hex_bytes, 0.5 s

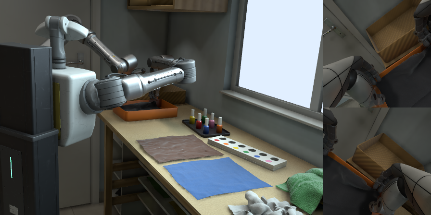R -20 440 1921, 4 100 -8, -47 9 88, 32, tips 15 27 135, 25 74 135, 6 75 136, -12 75 132. L -183 439 1829, 5 100 -8, 47 -9 -88, 32, tips 15 -26 135, 25 -75 135, 6 -75 135, -11 -75 131. Base. Camera 517, 1 25 97, 100 -5 0

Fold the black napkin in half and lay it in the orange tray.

8027E26B0800800800B1C8008008008008008008008008008008008007FD8226B6800800800B0C800800800800800800800800800800800800800800800
